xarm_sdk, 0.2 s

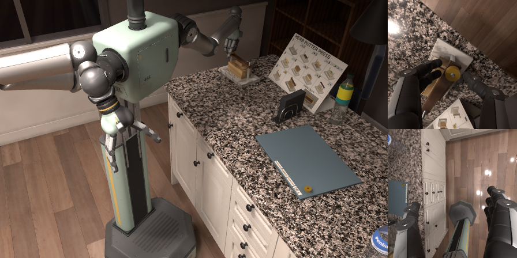R 379 -384 452, 43 8 -90, -38 -89 -26, 126, tips 0 -75 145, 23 74 147, 0 74 147, -23 74 147. L -23 864 142, 1 1 -100, -7 100 1, 41, tips 0 30 145, 23 -28 147, 0 -29 146, -23 -101 131. Base. Camera 980 -928 1187, -45 63 -63, 81 59 1
right.set_servo_cartesian([379.5, -384.0, 451.5, -163.8, -20.3, -29.2])
right.set_gripper_position(850)
right.move_thumb(0.0, -75.3, 145.1)
right.move_index(23.0, 73.7, 146.7)
right.move_middle(0.0, 73.7, 146.7)
right.move_ring(-23.0, 73.7, 146.7)
left.set_servo_cartesian([-22.5, 864.0, 141.8, 179.6, 0.3, -175.9])
left.set_gripper_position(278)
left.move_thumb(0.0, 30.0, 145.0)
left.move_index(23.0, -28.0, 146.5)
left.move_middle(0.0, -28.9, 146.3)
left.move_ring(-23.0, -100.7, 131.0)
base.move(0.0, 0.0, 0.0)

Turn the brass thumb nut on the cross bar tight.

right.set_servo_cartesian([379.4, -384.1, 451.5, -163.8, -20.3, -29.2])
right.move_index(23.0, 73.6, 146.8)
right.move_middle(0.0, 73.6, 146.8)
right.move_ring(-23.0, 73.6, 146.8)
left.set_servo_cartesian([-23.2, 864.8, 142.2, 179.5, 0.3, -175.6])
left.set_gripper_position(274)
left.move_thumb(0.0, 29.0, 145.0)
left.move_index(23.0, -27.9, 145.9)
left.move_middle(0.0, -29.7, 146.7)
left.move_ring(-23.0, -102.9, 129.1)
